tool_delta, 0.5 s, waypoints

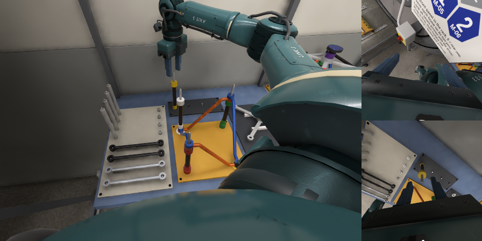R -28 356 582, -1 100 -1, 59 1 81, 46. L -292 35 -236, -35 84 41, 68 -8 73, 110. Base. Head -42 48. Camera 559, 0 74 67, 100 0 0

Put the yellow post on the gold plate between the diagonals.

R502502562 L500500500 B500500500 E501500
